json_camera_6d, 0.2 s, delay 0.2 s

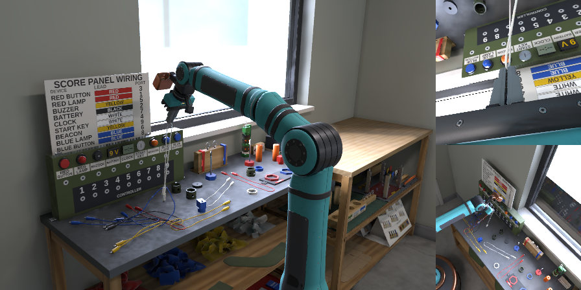R -181 -97 1459, -40 66 63, -73 19 -65, 1. Camera 1508, 1 -96 -28
{"arm": {"position": [-0.181, -0.097, 1.459], "rotation": [0.551, 0.725, -0.413, -0.734, 0.186, -0.654], "gripper": 0.001}}

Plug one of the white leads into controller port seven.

{"arm": {"position": [-0.181, -0.097, 1.459], "rotation": [0.552, 0.725, -0.412, -0.734, 0.187, -0.653], "gripper": 0.000}}
